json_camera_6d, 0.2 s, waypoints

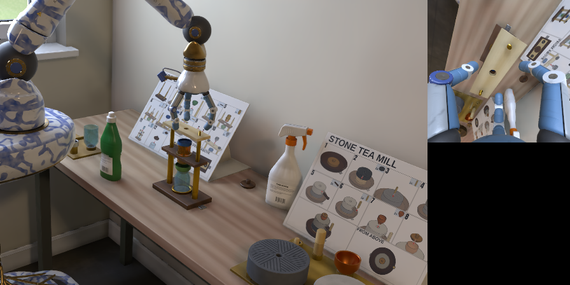R -65 -56 1519, -9 93 36, 74 -18 65, 81, tips 0 -48 147, 42 24 146, -42 24 147. Base. Camera 1441, 8 -92 -37
{"arm": {"position": [-0.065, -0.056, 1.519], "rotation": [-0.666, -0.325, 0.671, 0.741, -0.183, 0.646], "gripper": 0.081, "thumb": [0.000, -0.048, 0.147], "index": [0.042, 0.024, 0.146], "middle": [-0.042, 0.024, 0.147]}, "base": [0.000, 0.000, 0.000]}

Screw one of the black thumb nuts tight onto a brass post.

{"arm": {"position": [-0.071, -0.085, 1.531], "rotation": [-0.679, -0.322, 0.660, 0.729, -0.190, 0.658], "gripper": 0.081, "thumb": [0.000, -0.048, 0.147], "index": [0.043, 0.024, 0.146], "middle": [-0.042, 0.024, 0.146]}, "base": [0.000, 0.000, 0.000]}
